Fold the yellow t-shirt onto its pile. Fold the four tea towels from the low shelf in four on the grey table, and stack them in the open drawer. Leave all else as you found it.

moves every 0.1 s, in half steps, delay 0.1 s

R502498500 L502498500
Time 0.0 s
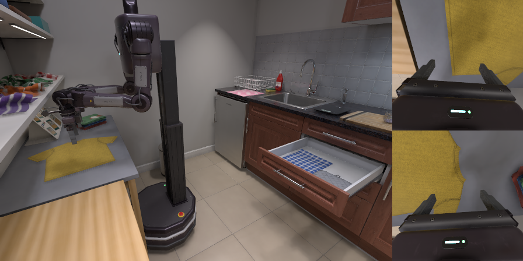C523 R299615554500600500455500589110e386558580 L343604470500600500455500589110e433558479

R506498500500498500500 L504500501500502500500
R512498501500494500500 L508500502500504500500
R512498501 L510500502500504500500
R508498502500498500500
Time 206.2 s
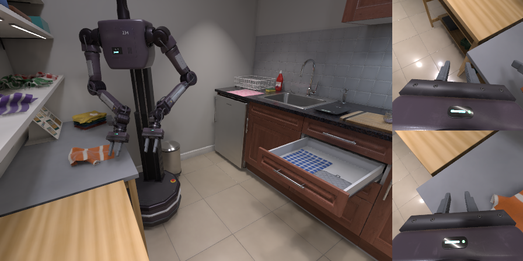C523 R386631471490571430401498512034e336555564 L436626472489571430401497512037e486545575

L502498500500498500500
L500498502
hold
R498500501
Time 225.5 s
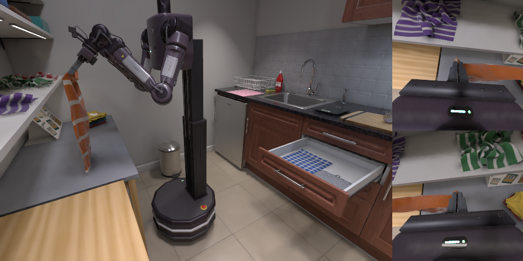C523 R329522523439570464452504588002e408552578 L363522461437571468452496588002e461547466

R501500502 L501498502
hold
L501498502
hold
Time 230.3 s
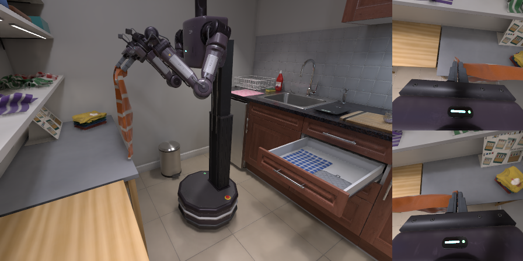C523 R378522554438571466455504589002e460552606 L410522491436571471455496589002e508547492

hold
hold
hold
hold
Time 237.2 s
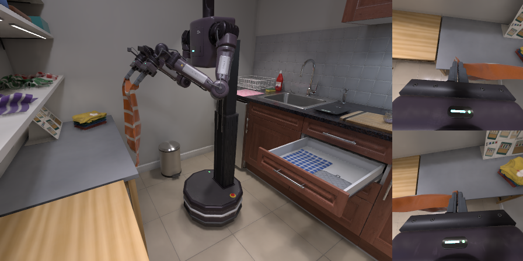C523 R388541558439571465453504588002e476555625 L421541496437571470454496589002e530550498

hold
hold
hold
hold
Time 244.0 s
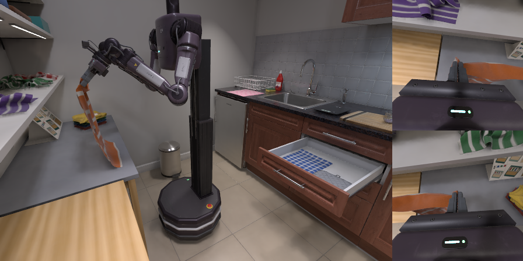C523 R338536526439571464452503588002e423554591 L372535464437571469452496588002e478549470

hold
hold
hold
R500504500 L498504500498500501500
R494510499498500501500 L493510496
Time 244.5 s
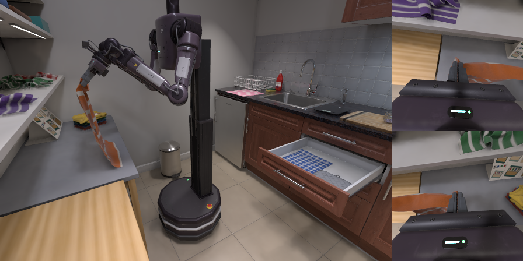C523 R338536526439571464452503588002e423554591 L371535464437571469452496588002e478549470

R489516495497502503500 L487516493499500504500
R485522494499502506500 L484522492499500504500
R480528491499500506500 L480528491497500505500
R476534488497500505500 L476532490496502507500
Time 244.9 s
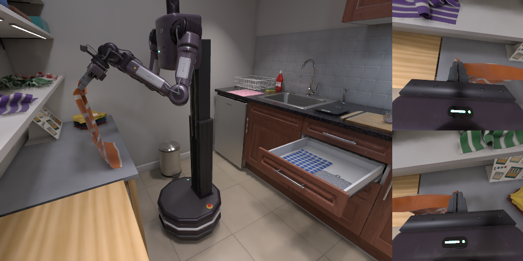C523 R334540525437568464453503588002e421554597 L368540462435569468452496588002e479550471

R473538485496500507500 L470538486496502507500
R469540484496500507500 L469540484496500507500
R467540483494500507500 L469542484496500507500
R469540484494500507500 L467542483496500507500
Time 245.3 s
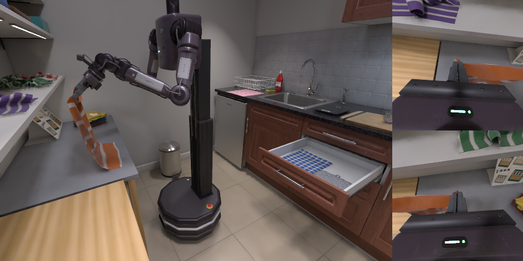C523 R327549521433564462453503588002e415551607 L361549459431564466453497588002e480551473

R471542484496502507500 L467540483496500507500
R469540484496502507500 L469540484496500507500
R467540483496500507500 L469540482496500507500
R469540482496500507500 L468540481496500507500
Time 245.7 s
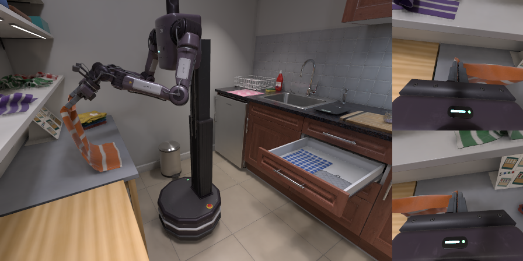C523 R320559517430560461454504589002e409548611 L353559455428560464453497588002e479551474

R469540482496500507500 L467540483498500508500
R469540484498500508500 L469540484498502508500
R469538484499500506500 L469538482497500505500
R469540482497500503500 L467540483497500503500
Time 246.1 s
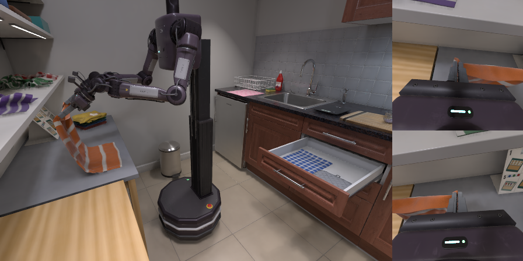C523 R312569513427555460454503589002e405547609 L345568450425555463454496589002e476551476

R469540482 L467540483499500504500
R469540482499500504500 L469540482499500504500
R469538484499500504500 L469538484
R469538484497500503500 L469538484497500503500
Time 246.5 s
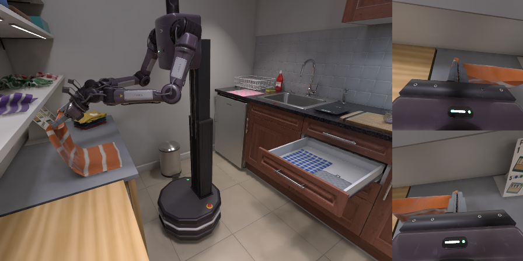C523 R304578509426553459454503588002e403546603 L337578446424553462454496589002e470549476

R471536484 L469536482
R473532485500500502500 L473534485499500504500
R476526488499500504500 L478526488
R484520490 L484522492
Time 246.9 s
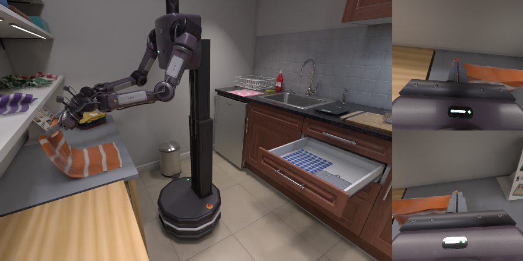C523 R297586505425551458453503588002e400545595 L330586443423551462454496589002e462546477

R489514493 L489514493
R493508496 L495508497500500502500
L499502498
R502498500
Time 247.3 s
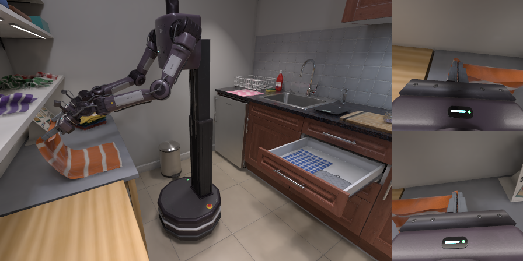C523 R294590504424550458453503588002e398543591 L327590441422550462454496589002e458544478

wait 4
L502498499
hold
hold
hold
R507500504 L508502502
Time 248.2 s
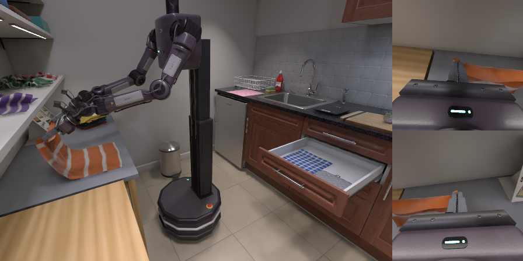C523 R294590503424550458453503588002e398543591 L327590441422550462454496589002e458544477

R515506508 L513506505
R522510512e502502509 L522510510500500498500
R526514513500500498500e505504512 L527512515
R531518516e511508513 L533518517500500498500
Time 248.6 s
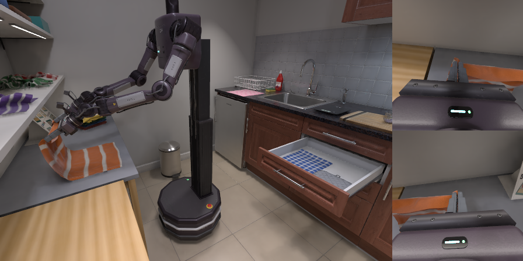C523 R297592505424550458454503589002e399544593 L330592442423551462454496589002e460545478

R539524518500500498500e516512517 L537524518500500498500
R544528521500500498500 L542528521501500496500
R546532524503500497500 L548530522
R547532524503500497500 L547532524502500499500
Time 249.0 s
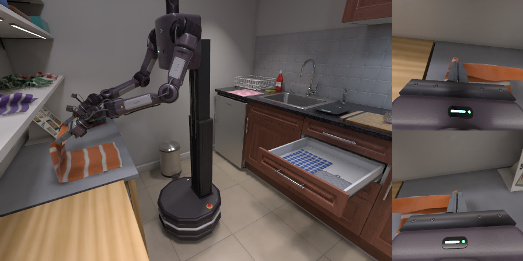C523 R305598510425552459454504588002e403547598 L338598447424553462454497589002e467549479

R548532522501500496500 L547534524503500497500
R548534522501500496500 L548534522501500496500
R548534522503500497500 L548534522501500496500
R547536524 L546534522
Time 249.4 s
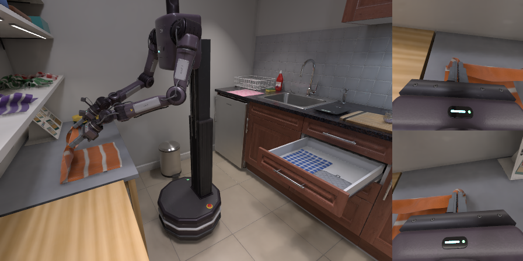C523 R316606515427555460454504589002e409549604 L348606452425555463454497589002e476552482

R546534524501500496500 L546534522503500497500
R546534524501500496500 L546534524503500495500e527506501
R546534522503500495500 L546536524501500494500
R546538522503500495500 L546538522501500494500
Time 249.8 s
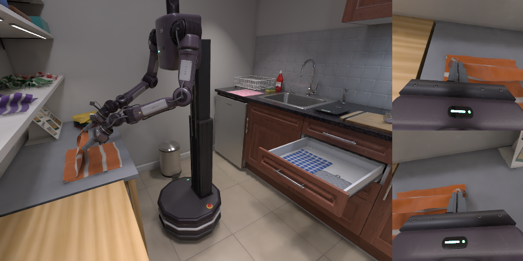C523 R326614520429558460454504589002e415551609 L358614457427558464454497589002e483554483

R546538522503500495500 L546536522503500495500
R546538522504500493500e513500514 L546536522503500495500
R546536522502500492500 L546538522503500495500
R544538523501500494500 L546538522504500493500
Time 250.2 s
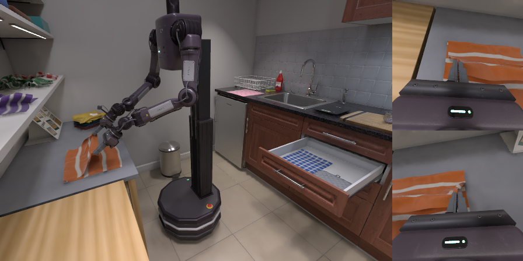C523 R335622525432563462454503589002e420552613 L368622462430562466454496588002e490555485

R544540523503500495500 L544538521504500493500
R546540522504500493500 L544540521503500495500
R545538520503500495500 L544540521503500495500
R541534519503500495500 L540536520501502494500
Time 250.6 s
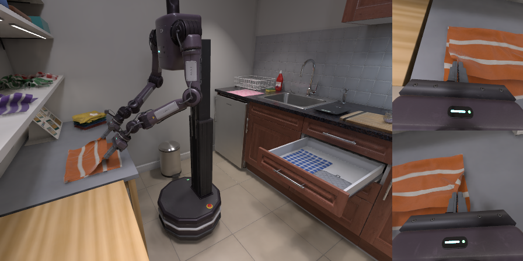C523 R345632530435567463454504589002e424552616 L378631467433567467453496588002e495556487

R535532517503500495500 L536532520501502494500
R529528516501500496500 L530526514503500495500
R524522512501500496500 L524522512
R518516509 L518516509500500498500
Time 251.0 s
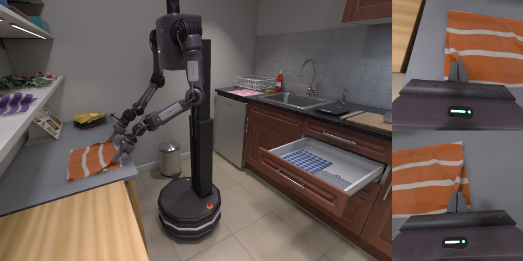C523 R352639534437569465454504589002e428553617 L385638471435570469454496589002e498556489

R513510505500500498500 L513510505500500498500
R507504504 L508504502
hold
hold
